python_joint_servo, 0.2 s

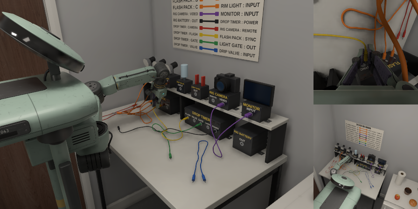R joints -72 109 84 86 -84 -98 -12, 736 347 84, 9 41 -91, 0 91 41, 9. Torso joints 574. Base. Camera 4 -787 630, 50 78 -37, 83 -56 -6
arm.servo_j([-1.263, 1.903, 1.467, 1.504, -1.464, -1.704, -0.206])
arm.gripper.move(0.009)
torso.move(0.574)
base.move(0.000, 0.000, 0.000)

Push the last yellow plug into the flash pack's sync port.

arm.servo_j([-1.241, 1.891, 1.489, 1.480, -1.454, -1.691, -0.203])
arm.gripper.move(0.000)
